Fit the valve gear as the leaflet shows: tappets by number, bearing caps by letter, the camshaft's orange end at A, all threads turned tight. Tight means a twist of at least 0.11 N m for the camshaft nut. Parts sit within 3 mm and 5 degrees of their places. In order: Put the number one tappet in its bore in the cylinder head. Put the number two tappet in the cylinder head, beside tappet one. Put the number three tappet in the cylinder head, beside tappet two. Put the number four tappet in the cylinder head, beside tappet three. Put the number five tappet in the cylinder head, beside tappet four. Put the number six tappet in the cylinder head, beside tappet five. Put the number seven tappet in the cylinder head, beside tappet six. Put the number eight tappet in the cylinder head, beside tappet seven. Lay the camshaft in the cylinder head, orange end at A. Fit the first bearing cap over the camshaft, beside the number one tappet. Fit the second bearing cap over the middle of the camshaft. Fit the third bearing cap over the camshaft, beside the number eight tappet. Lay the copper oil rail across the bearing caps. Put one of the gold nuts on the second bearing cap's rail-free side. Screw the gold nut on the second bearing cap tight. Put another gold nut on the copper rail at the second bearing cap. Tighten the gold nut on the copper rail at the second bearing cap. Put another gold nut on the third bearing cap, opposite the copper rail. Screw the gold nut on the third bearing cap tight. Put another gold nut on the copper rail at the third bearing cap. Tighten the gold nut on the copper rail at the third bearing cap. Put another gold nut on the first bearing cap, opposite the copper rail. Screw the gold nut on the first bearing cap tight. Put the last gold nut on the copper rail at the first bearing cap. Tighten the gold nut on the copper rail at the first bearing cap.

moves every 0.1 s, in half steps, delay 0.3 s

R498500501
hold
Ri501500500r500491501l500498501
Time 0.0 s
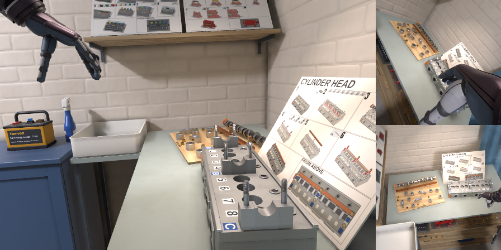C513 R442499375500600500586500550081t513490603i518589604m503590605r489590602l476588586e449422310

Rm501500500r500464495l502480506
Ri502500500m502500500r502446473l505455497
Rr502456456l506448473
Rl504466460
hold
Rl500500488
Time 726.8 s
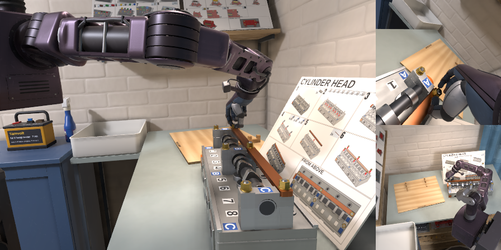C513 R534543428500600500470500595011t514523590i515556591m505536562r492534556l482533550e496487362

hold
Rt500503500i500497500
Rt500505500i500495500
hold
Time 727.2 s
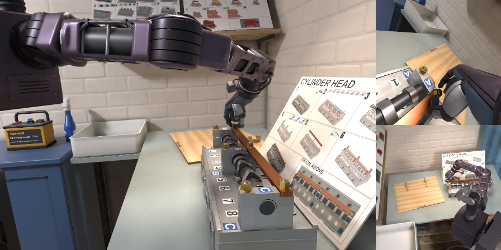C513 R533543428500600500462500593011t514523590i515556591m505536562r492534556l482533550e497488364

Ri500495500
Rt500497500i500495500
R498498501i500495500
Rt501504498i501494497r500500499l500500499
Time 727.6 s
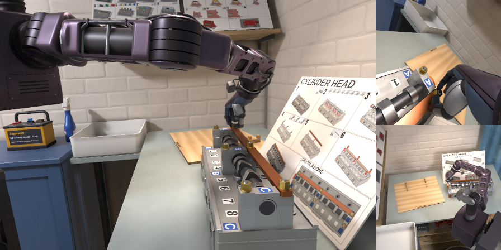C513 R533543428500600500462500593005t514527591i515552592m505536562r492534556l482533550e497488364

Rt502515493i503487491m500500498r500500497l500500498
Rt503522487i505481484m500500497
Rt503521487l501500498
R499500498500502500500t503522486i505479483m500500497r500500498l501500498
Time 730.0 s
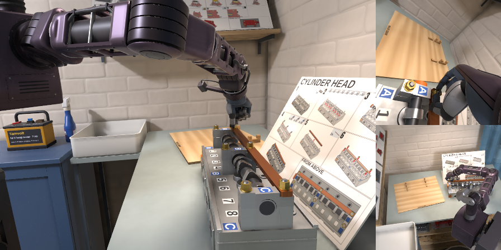C513 R534543428499600500541500591003t515528590i516549592m505538553r491535547l482535542e491483352

R499500498500530500500
R499500498500530500500
R499500498498528501500
R499500498498528501500
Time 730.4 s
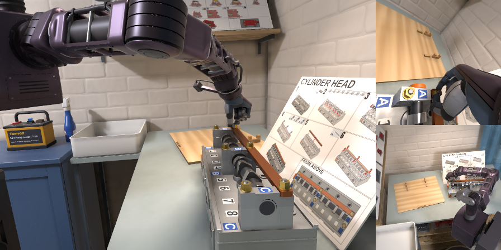C513 R534543428500600500558500581003t514528590i516549592m505538553r491535547l482535542e491482351

R497500497500530500500
R497500497500530500500
R497500497500530500500
R497500497498528501500
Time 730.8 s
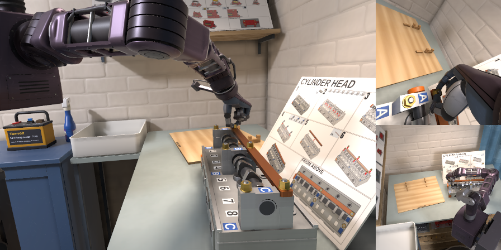C513 R534543428500600500573500568003t513528590i516549592m505538553r491535547l482535542e491482351

R497500497498522501500
R497498500500498500500
hold
hold
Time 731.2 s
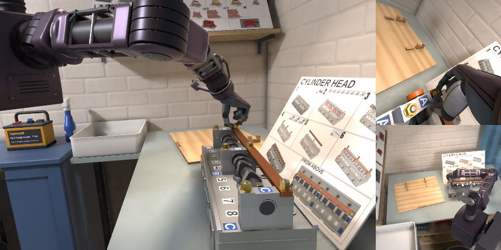C513 R533543428500600500585500552003t513528590i516549592m505538553r491535547l482535542e491483352

hold
hold
R499498498500508500500
R497498497500516500500
R497498497500518500500
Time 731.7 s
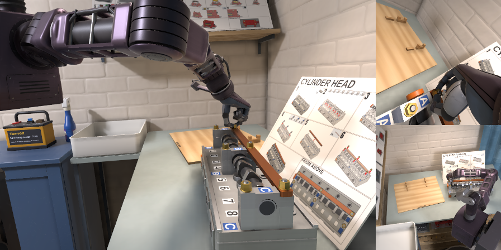C513 R534543428500600501584500555003t513528590i516549592m505538553r491535547l482535542e491483352

R497500497500518500500
R497500497500518500500
R497498497498518501500t506522485r500501500
R497498497498512501500
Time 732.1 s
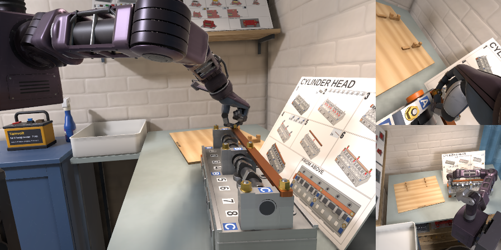C513 R533543428500600501589499546003t512528590i516549592m505538553r491535547l482535542e492484353

hold
hold
R497498500500500500500
hold
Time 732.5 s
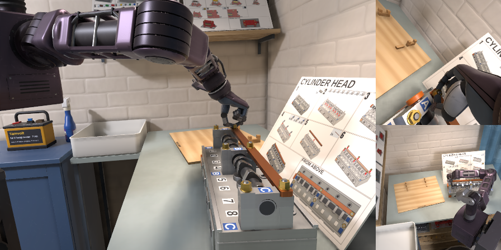C513 R533543428500600501592500538003t512528591i516549592m505538553r491536547l482535542e492484354

hold
hold
R497498500500500500500
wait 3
Rt507522486i504479483
Rt504511494i502488493
Rt500499500i500500501
Rt500497500i500502500
Rt500496500i500505500
Rt501493501i500508499m500499503r500499502l500499502
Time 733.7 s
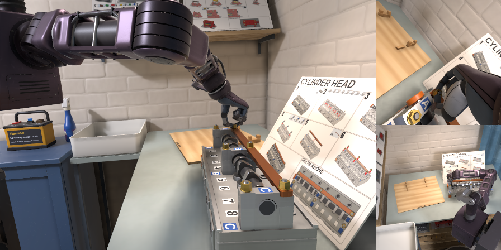C513 R533542428500600501592499539003t512528591i515549593m505538553r491536547l482535542e492484354

Rt502496500i499507499m500499506r500498503
Rt502498500i499503499m500498506r500498506l501498505
Rm500499506
Rt501501500m500500504r500500503l501498503
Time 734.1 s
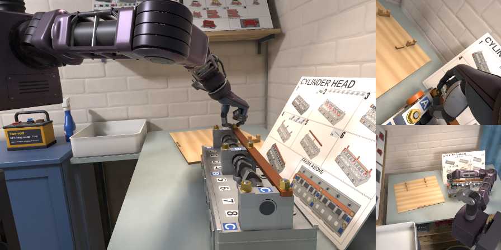C513 R533542427500600501592499538011t512522591i515555592m505537554r491536548l482535543e492484354

Rr500500502l500499502
Rr500500502
Rl500500501
hold
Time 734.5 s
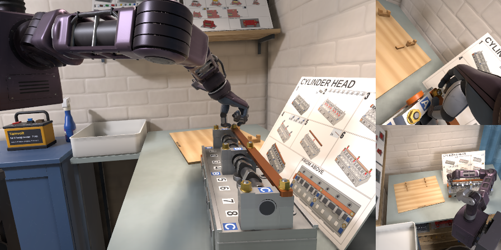C513 R533542428500600501592499538012t514522591i514557592m505536562r491534554l482532548e492484354

R498496501t499493500i499507500l500501501
R497484500498502501500t499490501i499509500
R495468497
R489450496t500496500
R479436494t500499499
R463428489
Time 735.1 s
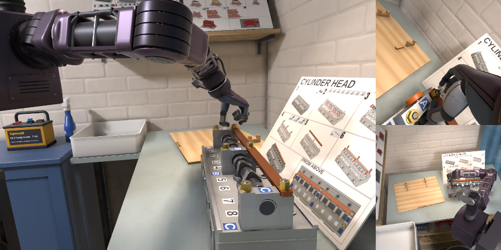C513 R533540427500600501593500538022t513515591i513564592m505537562r491534555l482533550e492484354

R449428485
R439440483
R435454481
R439464483
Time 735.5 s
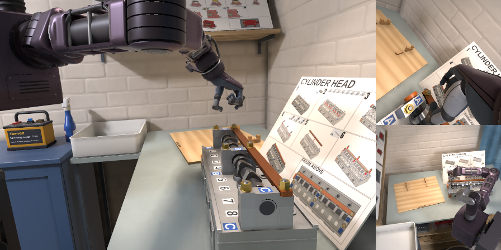C513 R528527425500600501593500537025t513513591i513566592m505537562r491534555l482533550e491481351

R446470485
R453476487
R463482489
R478490495
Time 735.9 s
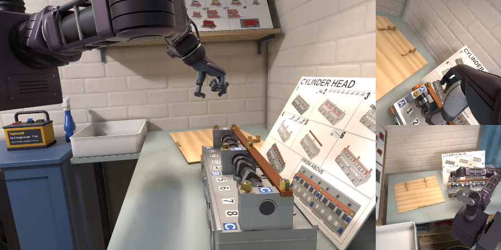C513 R516518421500600501593500538025t513513591i513566592m505537562r491534555l482533550e486476345

hold
hold
hold
hold
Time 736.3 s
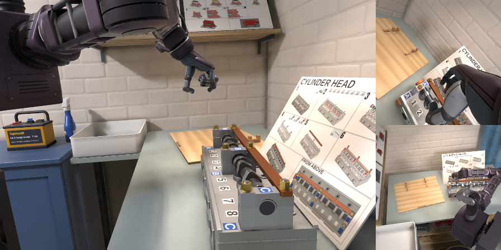C513 R509515419500600501593500538025t513513591i513566592m505537562r491534555l482533550e484474342

hold
hold
hold
hold
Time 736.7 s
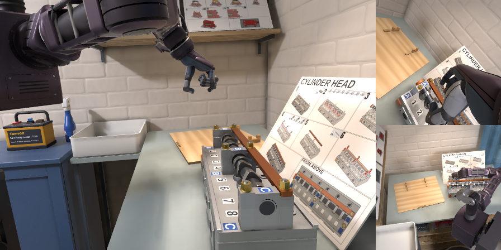C513 R510515419500600500593500538025t513513591i513566592m505537562r491534555l482533550e484474342

hold
hold
hold
hold
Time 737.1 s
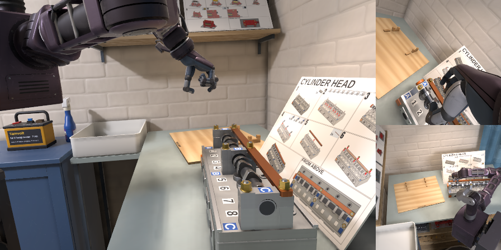C513 R510515419500600500593500538025t513513591i513566592m505537562r491534555l482533550e484474342

done
